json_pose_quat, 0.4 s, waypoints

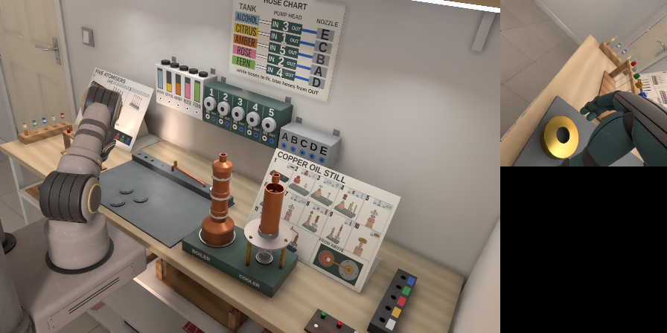R 372 443 814, 0 0 -100, 18 98 0, 72, tips 12 -3 105, 20 81 105, 6 82 105. Base. Camera -289 -685 1590, 73 48 -49, 59 -80 9
{"arm": {"position": [0.372, 0.443, 0.814], "rotation": [0.002, -0.090, -0.996, 0.002], "gripper": 0.072, "thumb": [0.012, -0.003, 0.105], "index": [0.020, 0.081, 0.105], "middle": [0.006, 0.082, 0.105]}, "base": [0.000, 0.000, 0.000]}

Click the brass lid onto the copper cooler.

{"arm": {"position": [0.367, 0.450, 0.783], "rotation": [-0.003, -0.084, -0.996, 0.001], "index": [0.020, 0.082, 0.105]}}
